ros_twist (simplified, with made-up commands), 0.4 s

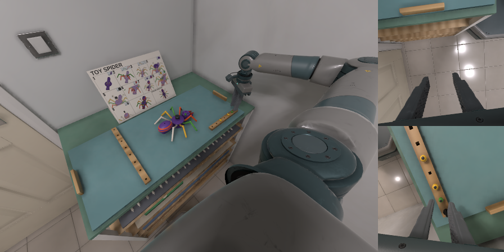R 411 -633 874, 0 0 -100, 88 -47 0, 30. L 510 362 928, 0 -1 -100, -100 -6 0, 50. Base. Head -39 49. Camera 114 -50 1388, 51 -41 -76, -63 -78 0

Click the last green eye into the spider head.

right_twist: {linear: {x: -0.001, y: -0.002, z: -0.061}, angular: {x: 0.00, y: 0.00, z: 0.00}}
right_gripper: {position: 0.030}
left_twist: {linear: {x: 0.000, y: 0.000, z: 0.000}, angular: {x: 0.00, y: 0.00, z: 0.00}}
left_gripper: {position: 0.050}
cmd_vel: {linear: {x: 0.000, y: 0.000}, angular: {z: 0.000}}
head: {pan: 0.00, tilt: 0.00}
